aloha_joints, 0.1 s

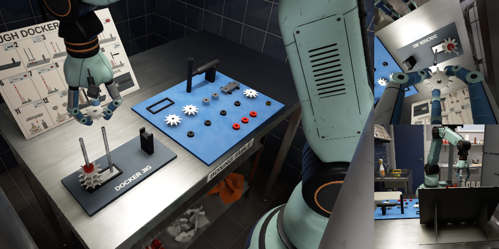R joints -21 13 94 -4 66 -9, 444 162 205, 0 -2 -100, 85 52 -1, 31, tips 0 -19 146, 23 12 147, -23 12 146. Torso joints 283. Base. Camera -13 423 598, 47 -60 -65, -76 -64 4
[-0.365, 0.234, 1.648, -0.067, 1.145, -0.158, 0.22, 0.000, -0.019, 0.146, 0.023, 0.012, 0.147, -0.023, 0.012, 0.146, 0.283, 0.000, 0.000, 0.000]

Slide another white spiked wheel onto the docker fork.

[-0.419, 0.280, 1.585, -0.064, 1.160, -0.107, 0.12, 0.000, -0.016, 0.144, 0.016, 0.009, 0.144, -0.015, 0.009, 0.144, 0.283, 0.000, 0.000, 0.000]
